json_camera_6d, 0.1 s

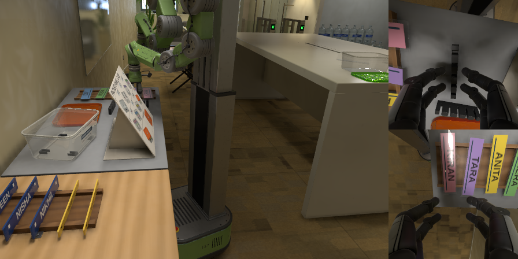R -318 -415 1827, -4 91 41, -98 5 -19, 51, tips 18 -34 146, 18 34 146, -18 34 146, -18 -33 146. L -318 -175 1587, -4 91 41, 27 40 -87, 30, tips 18 23 147, 18 -22 147, -18 -22 147, -18 23 147. Base. Camera 1410, 3 -91 -41
{"right": {"position": [-0.318, -0.415, 1.827], "rotation": [0.194, 0.406, -0.893, -0.980, 0.046, -0.192], "gripper": 0.051, "thumb": [0.018, -0.034, 0.146], "index": [0.018, 0.034, 0.146], "middle": [-0.018, 0.034, 0.146], "ring": [-0.018, -0.033, 0.146]}, "left": {"position": [-0.318, -0.175, 1.587], "rotation": [0.961, -0.081, 0.265, 0.274, 0.404, -0.873], "gripper": 0.030, "thumb": [0.018, 0.023, 0.147], "index": [0.018, -0.022, 0.147], "middle": [-0.018, -0.022, 0.147], "ring": [-0.018, 0.023, 0.147]}, "base": [0.000, 0.000, 0.000]}

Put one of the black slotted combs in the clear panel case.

{"right": {"position": [-0.319, -0.415, 1.827], "rotation": [0.194, 0.407, -0.893, -0.980, 0.047, -0.192], "gripper": 0.051, "thumb": [0.018, -0.033, 0.147], "index": [0.018, 0.034, 0.147], "middle": [-0.018, 0.034, 0.147], "ring": [-0.018, -0.034, 0.146]}, "left": {"position": [-0.318, -0.171, 1.588], "rotation": [0.961, -0.081, 0.265, 0.275, 0.404, -0.873], "gripper": 0.030, "thumb": [0.018, 0.023, 0.147], "index": [0.018, -0.023, 0.147], "middle": [-0.018, -0.023, 0.147], "ring": [-0.018, 0.023, 0.147]}, "base": [0.000, 0.000, 0.000]}
